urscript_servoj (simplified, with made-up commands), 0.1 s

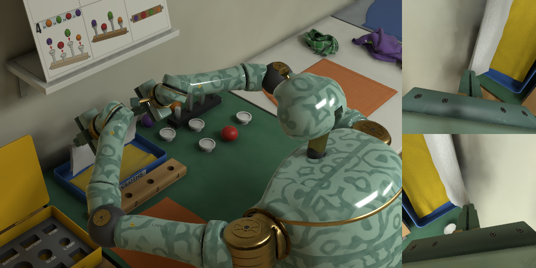R joints 113 13 -96 74 -146 80 -43, 739 -45 162, 70 0 -71, 71 -1 70, 2. L joints 91 27 -62 84 69 -96 -13, 741 167 162, 70 1 -72, -72 1 -70, 2. Torso joints 187. Base. Camera -287 949 1172, 49 -63 -60, -75 -66 7
right: servoj([1.9742, 0.2213, -1.6834, 1.2894, -2.5473, 1.4038, -0.7447])
right: rq_move(250)
left: servoj([1.5955, 0.4723, -1.0860, 1.4695, 1.2101, -1.6823, -0.2231])
left: rq_move(250)
set_torso([0.187])
set_base([0.000, 0.000, 0.0000])

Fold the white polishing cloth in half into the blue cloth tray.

right: servoj([1.9360, 0.1811, -1.6784, 1.1749, -2.5398, 1.3445, -0.7757])
right: rq_move(255)
left: servoj([1.5869, 0.4366, -1.0911, 1.3676, 1.1516, -1.5947, -0.2992])
left: rq_move(255)
